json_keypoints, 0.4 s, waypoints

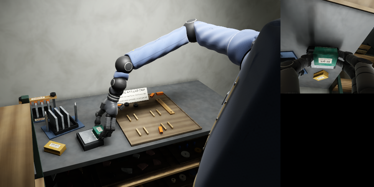R 726 -170 913, 18 34 -92, -88 48 0, 62, tips 0 -48 176, 15 36 177, -15 36 177. Camera 97 611 1654, 41 -78 -46, -87 -49 5
{"arm": {"points": [704.0, -210.4, 1023.7, 761.6, -189.6, 912.7, 690.0, -150.1, 913.1], "thumb": [0.0, -48.1, 175.7], "index": [15.2, 36.3, 176.6], "middle": [-15.2, 36.1, 176.6]}}

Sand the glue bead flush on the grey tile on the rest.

{"arm": {"points": [698.4, -207.7, 1019.7, 749.1, -183.4, 908.6, 690.7, -151.2, 909.0], "thumb": [0.0, -26.0, 172.4], "index": [15.2, 21.6, 173.6], "middle": [-15.2, 22.4, 173.7]}}
